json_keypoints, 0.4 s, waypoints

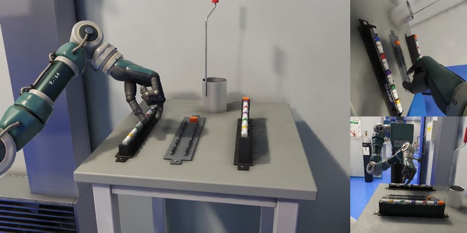R 533 5 942, 25 -41 -88, 93 36 10, 9, tips 15 30 124, 15 64 125, 6 43 74, -10 40 66, -21 39 60. Base. Camera 626 -780 1214, -4 94 -33, 100 4 -3
{"arm": {"points": [503.3, 53.6, 1047.7, 519.5, -0.7, 940.8, 546.6, 9.8, 943.6], "thumb": [15.2, 29.6, 124.5], "index": [15.4, 64.1, 125.3], "middle": [6.2, 43.3, 74.2], "ring": [-9.8, 40.0, 65.8], "little": [-21.0, 38.7, 59.9]}, "base": [0.0, 0.0, 0.000]}

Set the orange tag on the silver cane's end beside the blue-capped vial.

{"arm": {"points": [529.9, 91.3, 1046.7, 566.4, 45.5, 940.9, 586.5, 66.8, 942.8], "thumb": [15.3, 29.4, 124.5], "index": [15.4, 63.5, 125.2], "middle": [6.1, 43.4, 74.4], "ring": [-9.9, 40.0, 65.4], "little": [-21.6, 39.0, 59.4]}, "base": [0.0, 0.1, 0.000]}
